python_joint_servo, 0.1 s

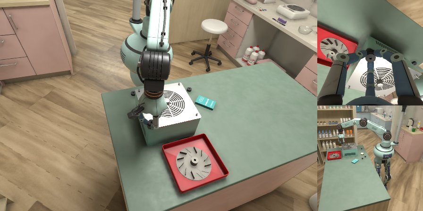R joints 112 59 52 4 71 161, -254 -629 1006, 0 0 -100, 7 100 0, 22, tips 0 -17 146, 17 9 146, -17 11 146. Torso joints 318. Base. Camera -414 -1019 1560, 29 61 -74, 93 -35 7
arm.servo_j([1.951, 1.033, 0.900, 0.072, 1.235, 2.807])
arm.gripper.move(0.022)
arm.move_thumb(0.000, -0.017, 0.146)
arm.move_index(0.017, 0.009, 0.146)
arm.move_middle(-0.017, 0.011, 0.146)
torso.move(0.318)
base.move(0.000, 0.000, 0.000)

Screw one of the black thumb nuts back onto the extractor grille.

arm.servo_j([1.950, 1.024, 0.915, 0.074, 1.230, 2.409])
arm.gripper.move(0.028)
arm.move_thumb(0.000, -0.020, 0.146)
arm.move_index(0.018, 0.011, 0.146)
arm.move_middle(-0.020, 0.013, 0.146)
base.move(0.000, 0.000, 0.001)
